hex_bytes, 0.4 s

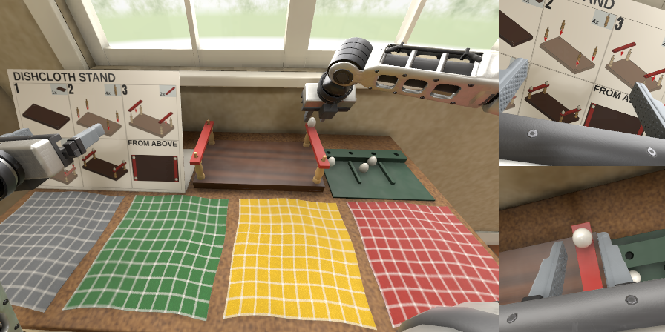R 186 268 505, 3 82 58, 100 -1 -4, 34. L -337 190 298, -13 21 97, 99 0 14, 110. Base. Head -18 42. Camera 407, 0 67 74, 100 0 0

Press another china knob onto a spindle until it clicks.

80280175C800800800AFE800800800800800800000800800800800800
